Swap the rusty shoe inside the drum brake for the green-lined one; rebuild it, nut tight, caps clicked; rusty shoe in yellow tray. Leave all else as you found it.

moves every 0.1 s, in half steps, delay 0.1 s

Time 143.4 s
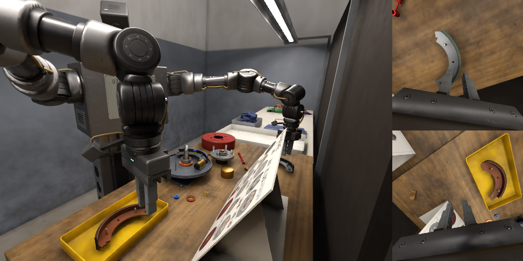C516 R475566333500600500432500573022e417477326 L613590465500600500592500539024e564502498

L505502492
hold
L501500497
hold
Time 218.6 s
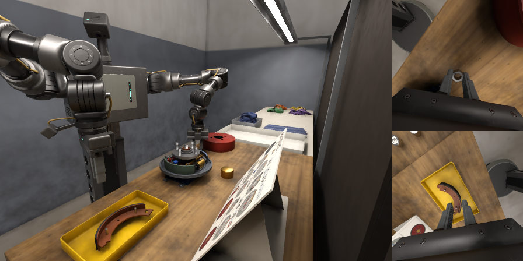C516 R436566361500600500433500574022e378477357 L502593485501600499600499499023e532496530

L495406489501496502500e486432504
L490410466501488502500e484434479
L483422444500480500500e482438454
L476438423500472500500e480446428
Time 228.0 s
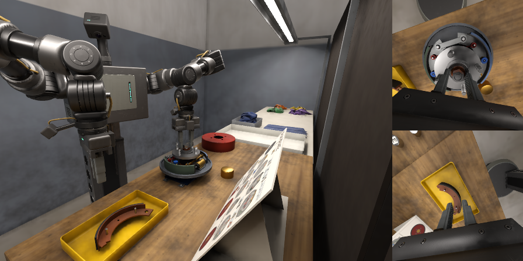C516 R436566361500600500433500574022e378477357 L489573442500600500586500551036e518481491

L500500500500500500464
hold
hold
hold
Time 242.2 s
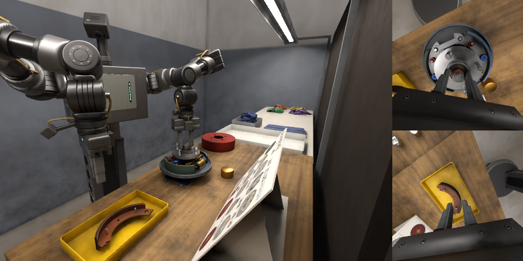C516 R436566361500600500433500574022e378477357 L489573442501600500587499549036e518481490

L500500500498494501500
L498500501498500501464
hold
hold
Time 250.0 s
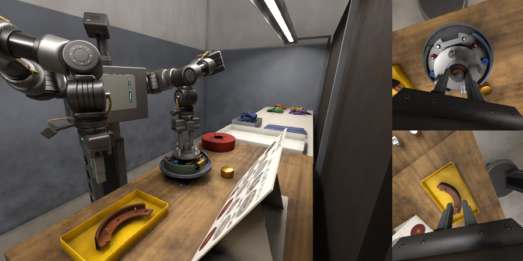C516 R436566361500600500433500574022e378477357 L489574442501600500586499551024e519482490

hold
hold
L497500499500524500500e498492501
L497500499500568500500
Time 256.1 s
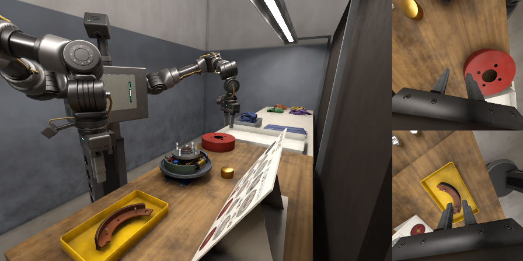C516 R436566361500600500433500574022e378477357 L545565498500600500455500589038e524477553

hold
hold
hold
R509500518500500500540 L494502494499484498540
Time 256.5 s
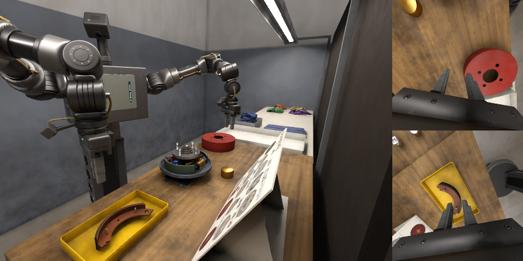C516 R436566361500600500433500574022e378477357 L546566498500600500455500589038e524477553

R521500536500500500540 L487504487499468498540
R536500560500498500540 L481506481500450500540
R544500576500498500540 L479508475500436500540
R551500586502498499540 L475510473500428500540
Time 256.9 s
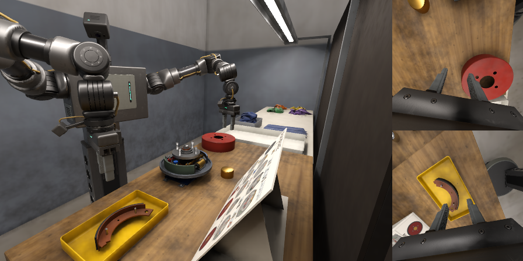C516 R442566372500600500433500574063e385477360 L542567495501600500429501570069e525478550

R551500591501498497540e563496538 L474512471500424500540e504500473
R553502594501498497532e566498543 L472510471500422500526
R552502595502498499500e567496549 L471510469500422500500
R553500594502498499500e569504551 L471508469500422500500
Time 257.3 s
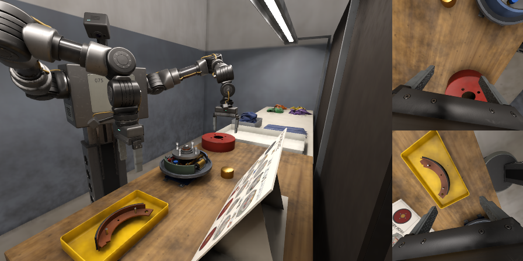C516 R452566388501600500432501573110e398477368 L537569490501600501405501531110e526478545

R554500596e567504557 L473510470500422500500
R553502594502498499500e564506559 L473510470500422500500
R552500592502498499500 L472510471500420500500
R551500586502498499500 L472510471500420500500
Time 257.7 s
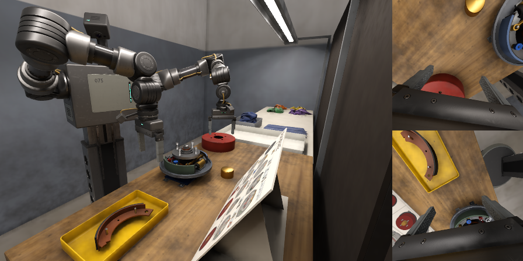C516 R463566407501600501431500572110e412478380 L532571484500600501403501476110e527480539

R544500576502498499500 L472510471498422501500
R532500558 L471510469498422501500
R522500541 L471510469501422502500
R510500520 L472508468501422502500e502502466
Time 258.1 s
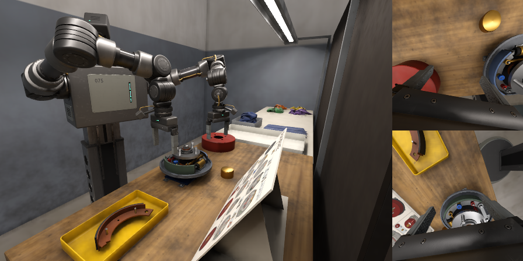C516 R472566422501600502430500571110e420479390 L525573477499600501435500424110e528482533

R503500505 L472510468500422500500e501502468
L471510469500422500500e502506470
R500500500499498498500 L471510469498422501500e503510475
R500500500 L473510470498422501500
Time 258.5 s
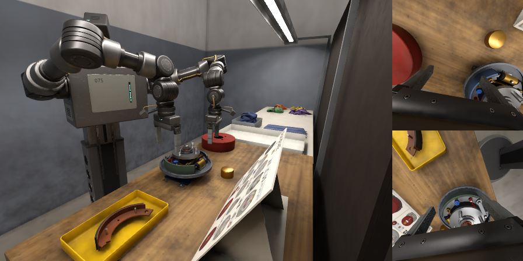C516 R472566422502600502430500571110e421479391 L520575471499600501477500403110e529483526

L473510470498422501500
L472510471500422500500
L472508468498422501500
L473510470498428501500e499506472
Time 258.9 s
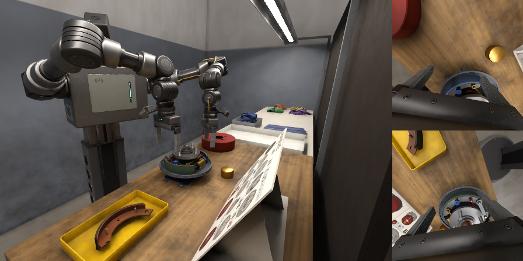C516 R472566422502600501430501571110e420479391 L514577464498600499538499407110e529486520

L477508475498436501500
L481506481501450502500
L487504487501464502500
L496502493500482500500
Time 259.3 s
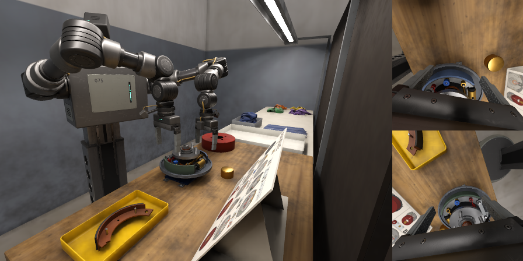C516 R472566422502600501430501571110e420479391 L510579461498600498567500426110e528487515

hold
hold
L498500501
hold
B501500502
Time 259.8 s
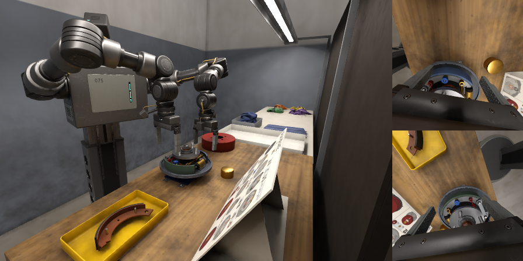C516 R472566423502600501430501571110e420479391 L510579460499600498570500429110e528487515

B503500510
B507500521
B511500532
R504502502 B515501542
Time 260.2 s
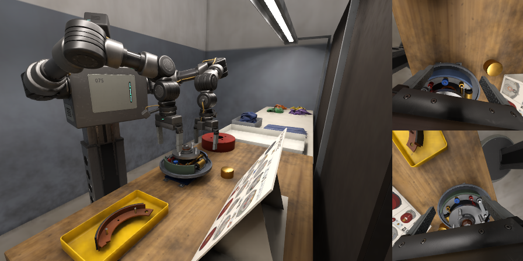C516 R476566425503600502427501568110e428479391 L513579464499600498573499432110e529487521

R504502502 B519501551
L502500503 B522501559
B524501567
L499500503500498500500 B526502573
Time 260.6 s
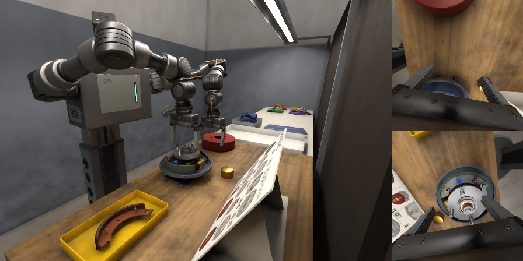C516 R493566436502600502417501556110e452479395 L523579480499600498583500444110e530487541

R499498503 B528502578
B529502580
R501500502 B529502580
B529502581
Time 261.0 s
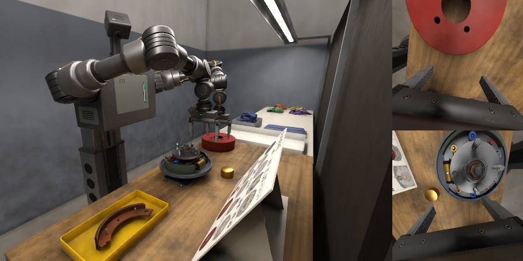C516 R514566456501600502406500535110e484479408 L533579506499600498594500465110e525487567

R498500501 B529502579
B528502577
B526502572
B524502565
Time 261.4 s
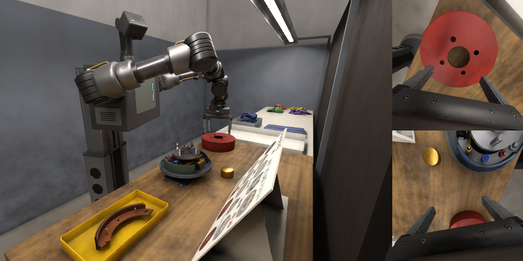C516 R529566481501600503401500513110e511479427 L536579534500600497599500488110e515487591

B521502557
L499498498 B518501548
R498498497 B514501539
L501498497 B511501529
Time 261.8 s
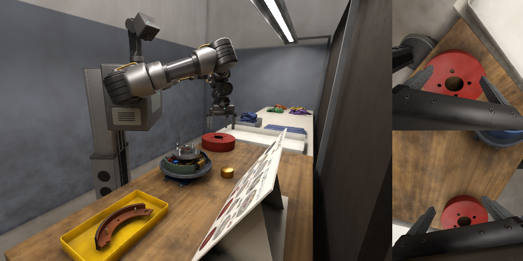C516 R537566502500600503400500495110e526479442 L535579555500600497600500505110e505487605

B507501520
B503501509
R500500496 L500498496500502500500
hold
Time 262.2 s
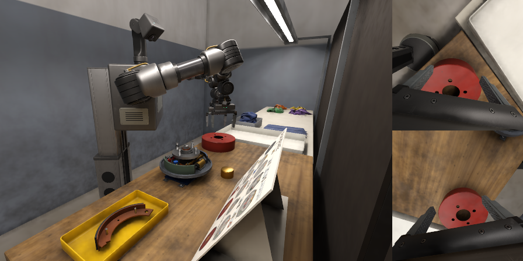C516 R538566506500600503400501491110e529479446 L534579559501600497600500509110e503487609

hold
hold
hold
R499520503 L500520504
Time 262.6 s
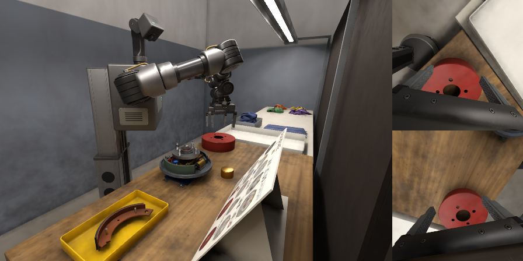C516 R538566506500600503400501491110e529479446 L534579559501600497600500508110e503487608

R499540503 L501542509
R500556504 L501558509
R502562506 L504564507
R502564506 L502566503
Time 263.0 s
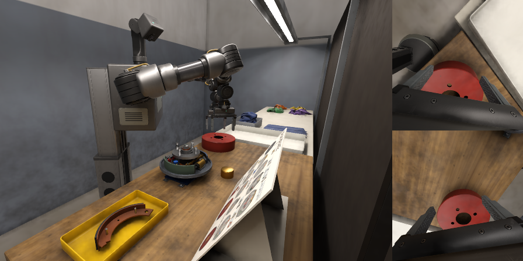C516 R538576507500600503400500491110e531486448 L534589560500600497600500508110e504494609

R500564504 L500566500
R500564504 L498556497
R499564503 L501544497e508522495
R499564503 L500526500e503512498
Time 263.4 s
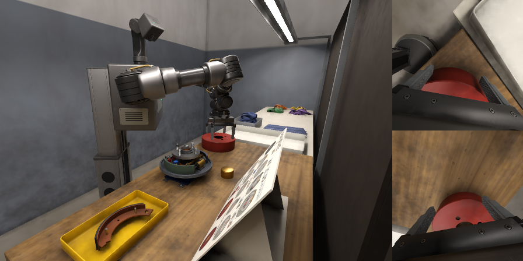C516 R538589508500600503400500491110e532496450 L534601560500600497600500508110e507502608

R501562502500500500500 L500510500
R498554501e499534510
R499542503 L501496497
R498524508 L499498491
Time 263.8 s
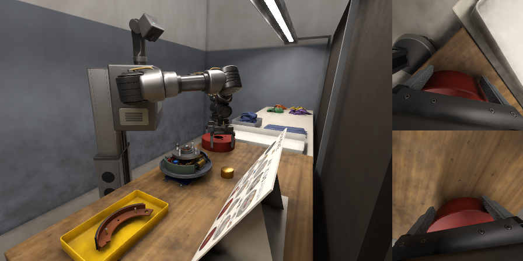C516 R538600508500600502400500492110e532503452 L534602560501600497600500508110e507502607

R498508516 L500498486
R497500518 L500500481
R499500524 L503500479
R497500528 L503500475
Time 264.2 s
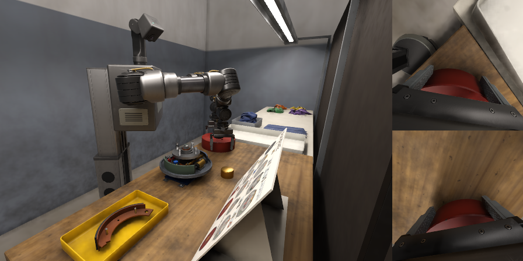C516 R538602509500600500400500491110e531504455 L534602559500600499600500508110e508502606

R497500533 L503500472
L505500471
hold
L504500469
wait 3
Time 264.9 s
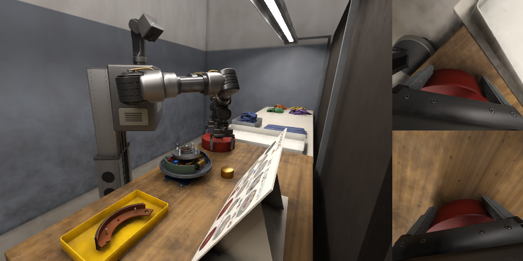C516 R538602509500600500400500491110e531505455 L534602559500600500600500509110e508502605

L505500471
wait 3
R497498533e495500515 L505498471e506496491
R497490533e495490515 L505490471e506488491
R497476533e494478513 L505476471e507476493
R496456531e494462513 L505458471e506464494
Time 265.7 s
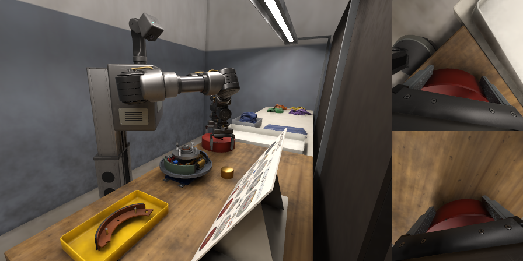C516 R539601509499600500400499491110e531503455 L534601560500600500600500509110e508501605

R493436530e495448510 L504436469e504448495
R490426528e495444510 L500426467e503444493
R488432526e497450509 L497432466e503448493
R491440527e497454509 L500440467e505452492
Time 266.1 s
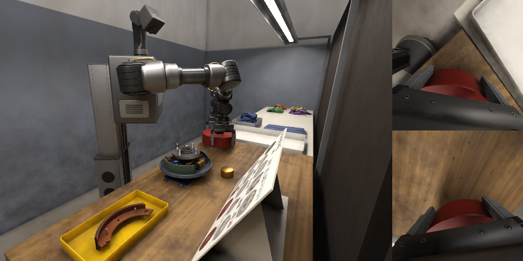C516 R539592509500600500400500490110e531494455 L534592560500600500600500509110e508492605

R492444529e495454510 L503444467e506454491
R495442529e495452510 L504444469e505452492
R492446529e495456510 L503446467e506456494
R490440528e495452510 L500440467e506450494
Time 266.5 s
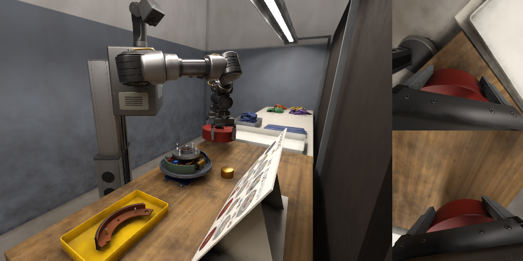C516 R539583509500600500400500490110e531486455 L534583560499600500600501509110e508484605

R488436526e495448510 L500434467e505448492
R491440527e495452510 L503440467e505452492
R491446527e495458510 L503448467e505458492
R492448529e495460510 L503448467e506460494
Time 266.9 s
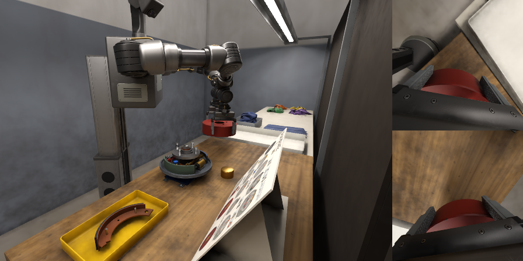C516 R539576509500600500400500491110e531478455 L534576560500600500600500509110e508476605

R492442529e495454510 L501442468e504454495
R492438529e495452510 L501438468e505450492
R490442528e495454510 L500442467e505454492
R488446526e495460510 L500448467e505460492
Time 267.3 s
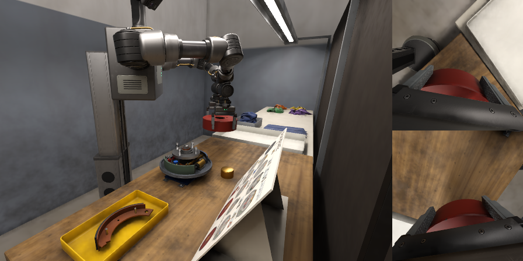C516 R539568509500600500400500490110e531470455 L534568560500600500600500509110e508468605

R491448527e495460510 L502450466e506460494
R492452529e496460512 L503452467e506460491
R492460529e496468512 L503460467e506466491
Re497484509
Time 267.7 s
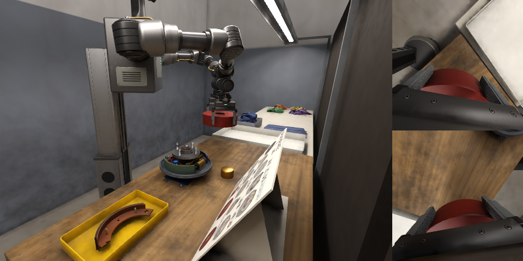C516 R539562509500600500400500490110e531464455 L534562560499600500600501509110e509462605

hold
hold
hold
hold
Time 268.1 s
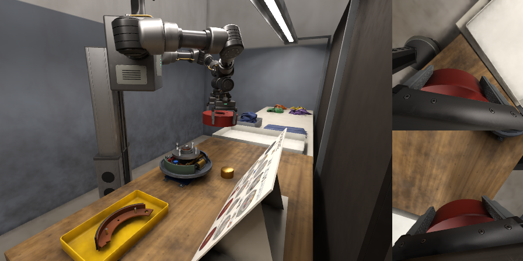C516 R539563509500600500400500490110e531464455 L534563560499600500600501509110e509462605

B500500500
B499500497
B496500489
B492500478
B488500469
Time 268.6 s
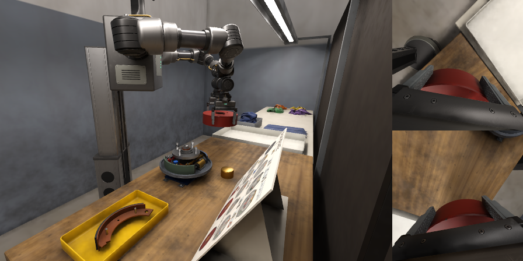C516 R538563505500600499400499494110e528464451 L536563556499600500600501505110e512462601

R490478521 B484500461
R491478523 B480501452
L496478464 B477501445
R493478526506504498500 L496478464 B475501439
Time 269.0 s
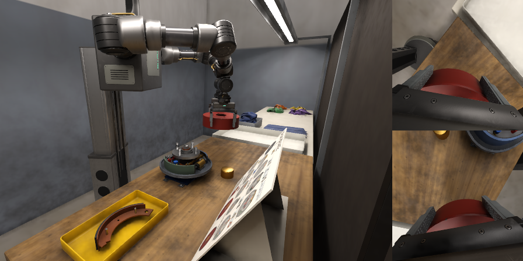C516 R532563486500600500400500510110e514464434 L537563536499600500599501490110e521462585

B473501434
B471501430
B470501427
B470502423
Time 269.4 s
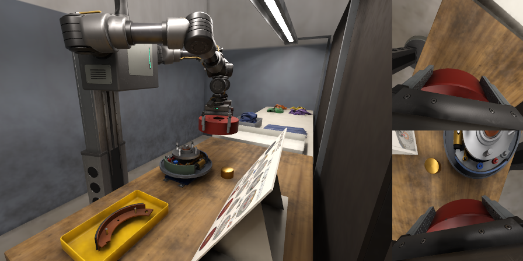C516 R520563465499600500404499529110e488464416 L535563513499600500596501471110e528462561

B471502422
B471502425
B471502428
B473501431
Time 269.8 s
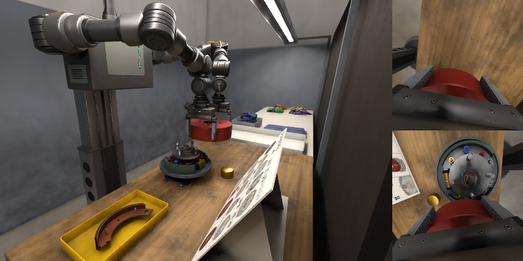C516 R497563439499600500415499553110e458464402 L524562482499600501585501447110e531462534

B476501439
B479501444
B482501451
B485501460
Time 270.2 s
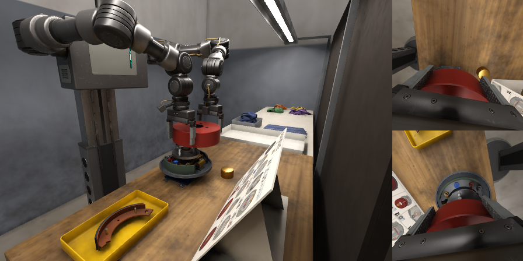C516 R480562429500600500424500565110e434464397 L513562467500600501576501435110e528462515

L481482479 B489500469
R518480529 B493500479
B497500489
R521480529 L481482481
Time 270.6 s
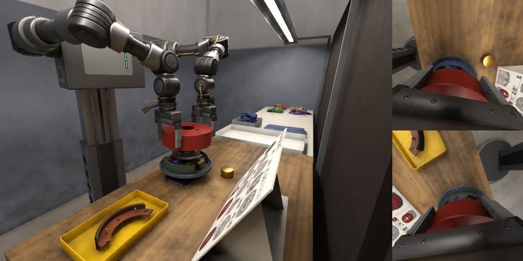C516 R472562424500600500429500571110e425464396 L508562460500600501570501429110e527462508

hold
hold
hold
hold
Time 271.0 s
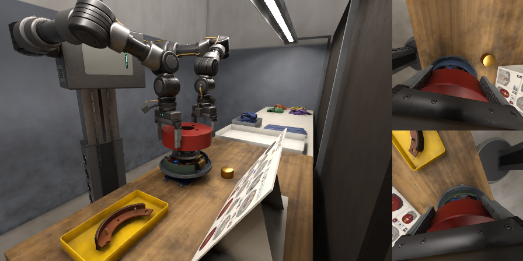C516 R472563424499600500430500571110e425464396 L508563460499600501570501429110e527462508

hold
R516480525
L477480479
hold
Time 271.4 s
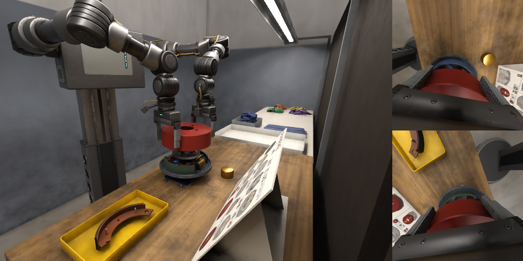C516 R472562424500600500430500571110e425464396 L508562459500600501570501429110e527462508

hold
hold
hold
R516486525e504500509 L474486479e498500494
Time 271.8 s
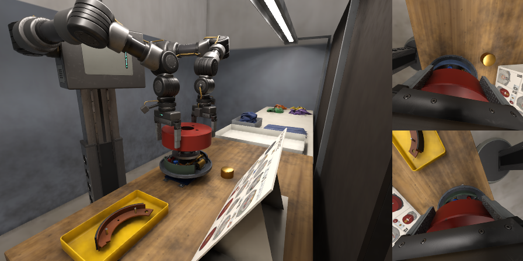C516 R472563424500600500430500571110e425464396 L508562459500600501570501429110e527462508

R516502525e504516509 L476502477e498516494
R516520525e504534509 L476522477e498534494
R518532524e504544509 L478532476e498544494
R518536524e505548511 L478536476e497546492
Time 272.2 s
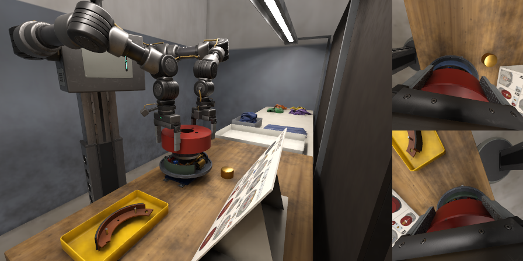C516 R472570424499600500430500571110e425471396 L508570459500600501570501429110e527469508

R518534524e505544511 L476534477e497544492
R516522525e504536509 L474522479e498534494
R516504525 L474504479e497516492
Le497500492
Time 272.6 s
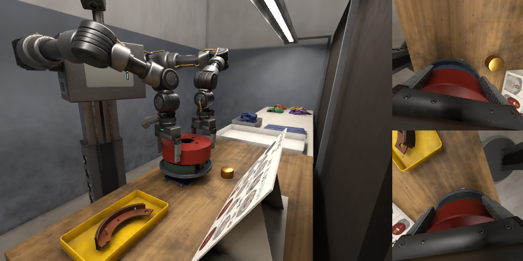C516 R472579424499600500430499571110e425480396 L508579459499600501570501429110e527477508

hold
hold
hold
hold
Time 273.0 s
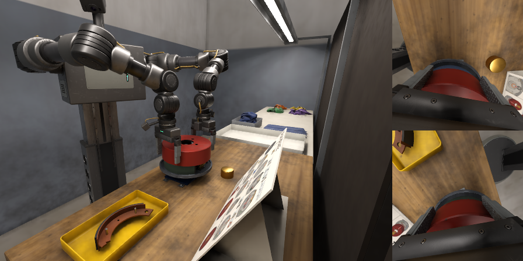C516 R472578424500600500430500571110e425480396 L508578459500600501570501429110e527477508

R516480525504502495500 L475480480
R515480526 L474480481
R513480527504500495500 L472480482493500504500
L472480482
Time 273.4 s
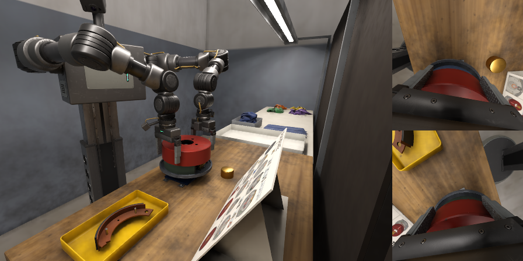C516 R472578424499600500429499571110e425480396 L507578460499600501571501429110e527477508

L474480481
hold
hold
R515484524e504498507 L477484479e498498497
R515498524e504512507 L477498479e498512497
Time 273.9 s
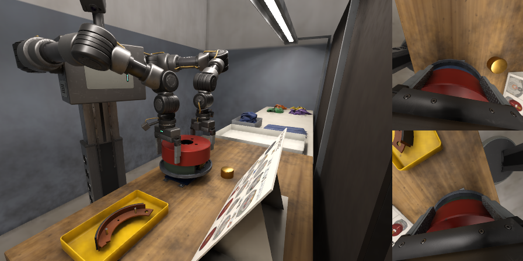C516 R471579424499600500429499570110e425480396 L507579460499600501571501430110e527478508

R515516524e504528507 L477516479e497528495
R517528522e504540507 L477528479e497538495
R517528522e504540507 L479528478e497540495
R517520522e504532507 L479518478e498534497
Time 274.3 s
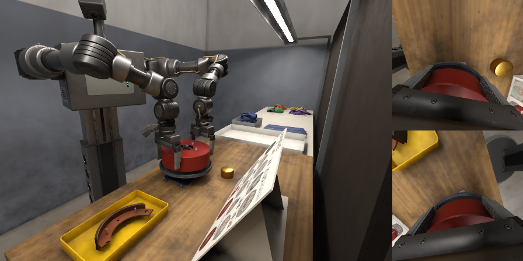C516 R471588424499600500429499570110e425489396 L507588460499600501571501430110e527486508

R515502524 L477502479
L475494480495502503500
hold
R515494524504502495500
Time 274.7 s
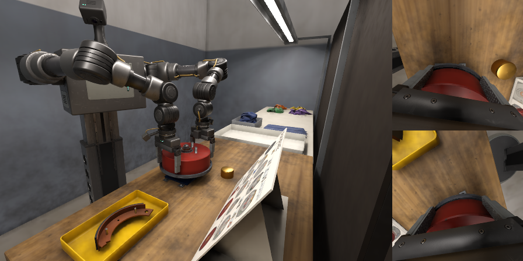C516 R472588424500600500429500570110e425490396 L507588460500600500571500430110e527488509

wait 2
R509492518 L480494484
R503492512 L486494490
R496492505 L493494497
R489492498 L502494506
